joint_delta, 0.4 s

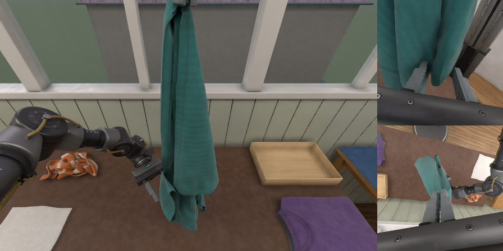R joints 165 -2 -138 74 6 91 -159, 408 3 812, -7 14 -99, -42 89 16, 4. L joints 84 18 -133 71 -11 78 -144, 441 85 265, -75 -59 -31, -62 78 0, 47. Torso joints 922. Base. Head 0 40. Camera 135 0 827, 77 0 -64, 0 -100 0

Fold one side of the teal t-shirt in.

R501500500500501500499496 L492499502519503473500500 B500500500 E500500
